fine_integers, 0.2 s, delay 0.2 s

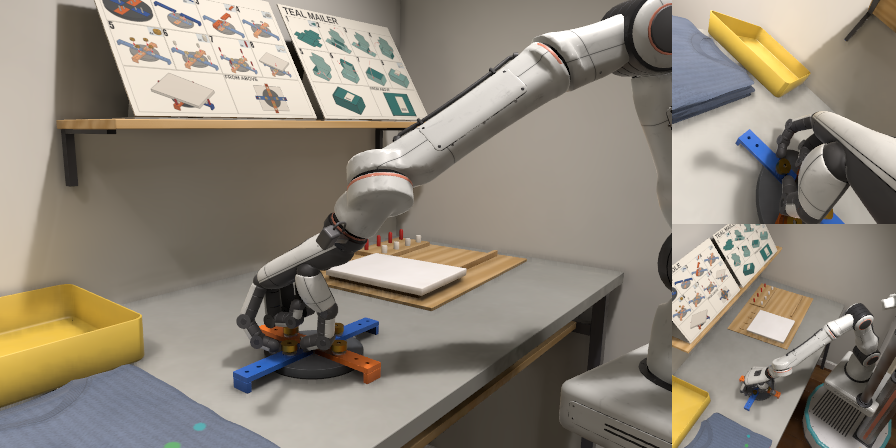R 413 524 24, 0 0 -100, 90 43 0, 9, tips 10 45 155, 40 86 157, 9 63 99, -14 59 88, -31 58 80. Base. Camera -263 913 358, 81 -56 -18, -57 -82 0
41349,52387,2414,-16727,-26530,-5,858,976,4475,15504,3975,8631,15670,872,6295,9919,-1411,5875,8833,-3104,5769,7969,0,0,0

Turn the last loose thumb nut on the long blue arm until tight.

41360,52377,2419,-16734,-26527,-1,0,1290,5616,15334,3685,7527,15391,872,6295,9844,-1416,5870,8843,-3068,5773,7976,-2,6,-1
